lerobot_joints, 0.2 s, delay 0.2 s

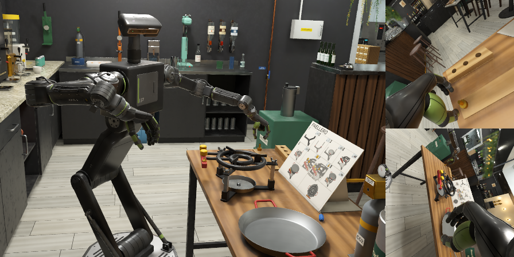R joints 69 96 -61 100 132 -68 -90, 404 -426 313, 42 2 -91, 15 98 9, 27, tips 15 26 125, 21 68 126, 4 68 125, -13 69 122, -27 70 109. L joints 13 70 -20 83 44 -56 50, 464 590 89, 0 0 -100, -77 -64 0, 40, tips 15 -19 124, 24 -74 125, 6 -74 126, -10 -40 67, -21 -39 59. Torso joints 457. Base. Camera 1130 -1421 734, -46 84 -28, 87 49 5
{"right_j1.pos": 68.7, "right_j2.pos": 96.3, "right_j3.pos": -61.3, "right_j4.pos": 99.6, "right_j5.pos": 132.1, "right_j6.pos": -67.6, "right_j7.pos": -89.8, "right_grip.pos": 28, "right_thumb_x.pos": 14.9, "right_thumb_y.pos": 25.7, "right_thumb_z.pos": 124.8, "right_index_x.pos": 21.1, "right_index_y.pos": 68.2, "right_index_z.pos": 125.5, "right_middle_x.pos": 4.1, "right_middle_y.pos": 67.7, "right_middle_z.pos": 125.0, "right_ring_x.pos": -12.6, "right_ring_y.pos": 68.9, "right_ring_z.pos": 121.8, "right_little_x.pos": -27.2, "right_little_y.pos": 70.0, "right_little_z.pos": 109.1, "left_j1.pos": 13.2, "left_j2.pos": 70.3, "left_j3.pos": -19.5, "left_j4.pos": 83.4, "left_j5.pos": 43.6, "left_j6.pos": -56.2, "left_j7.pos": 50.4, "left_grip.pos": 41, "left_thumb_x.pos": 15.0, "left_thumb_y.pos": -19.3, "left_thumb_z.pos": 124.1, "left_index_x.pos": 23.9, "left_index_y.pos": -73.8, "left_index_z.pos": 125.0, "left_middle_x.pos": 6.4, "left_middle_y.pos": -74.3, "left_middle_z.pos": 125.6, "left_ring_x.pos": -10.0, "left_ring_y.pos": -40.1, "left_ring_z.pos": 66.6, "left_little_x.pos": -21.3, "left_little_y.pos": -38.6, "left_little_z.pos": 59.3, "t1.pos": 456.8, "forward.pos": 0.0, "left.pos": 0.0, "turn_left.pos": 0.0}

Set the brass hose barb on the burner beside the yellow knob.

{"right_j1.pos": 68.7, "right_j2.pos": 96.3, "right_j3.pos": -61.2, "right_j4.pos": 99.5, "right_j5.pos": 132.1, "right_j6.pos": -67.6, "right_j7.pos": -89.8, "right_grip.pos": 28, "right_thumb_x.pos": 15.0, "right_thumb_y.pos": 25.8, "right_thumb_z.pos": 124.8, "right_index_x.pos": 21.1, "right_index_y.pos": 68.8, "right_index_z.pos": 125.2, "right_middle_x.pos": 4.1, "right_middle_y.pos": 68.3, "right_middle_z.pos": 125.0, "right_ring_x.pos": -12.6, "right_ring_y.pos": 68.7, "right_ring_z.pos": 121.8, "right_little_x.pos": -27.1, "right_little_y.pos": 70.0, "right_little_z.pos": 109.1, "left_j1.pos": 13.3, "left_j2.pos": 69.6, "left_j3.pos": -19.7, "left_j4.pos": 82.8, "left_j5.pos": 43.1, "left_j6.pos": -55.8, "left_j7.pos": 50.4, "left_grip.pos": 41, "left_thumb_x.pos": 15.1, "left_thumb_y.pos": -19.1, "left_thumb_z.pos": 124.2, "left_index_x.pos": 23.5, "left_index_y.pos": -73.6, "left_index_z.pos": 125.0, "left_middle_x.pos": 5.7, "left_middle_y.pos": -74.4, "left_middle_z.pos": 124.9, "left_ring_x.pos": -9.9, "left_ring_y.pos": -40.3, "left_ring_z.pos": 66.3, "left_little_x.pos": -21.0, "left_little_y.pos": -38.6, "left_little_z.pos": 59.2, "t1.pos": 456.8, "forward.pos": 0.0, "left.pos": 0.0, "turn_left.pos": 0.0}
